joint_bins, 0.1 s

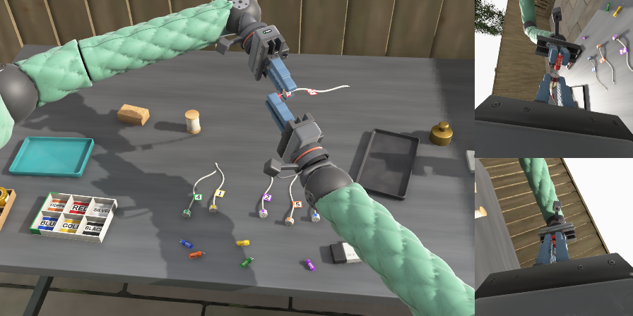R joints 76 27 -91 95 75 25 92, 841 185 223, 32 89 33, -10 -31 94, 9. L joints 78 42 -73 73 149 -84 8, 887 184 228, -33 -88 -33, 11 31 -94, 16. Torso joints 610. Camera 189 -340 894, 51 50 -70, 66 -75 -4

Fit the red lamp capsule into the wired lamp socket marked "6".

128 128 128 127 127 128 129 1 128 128 128 128 128 128 128 0 128
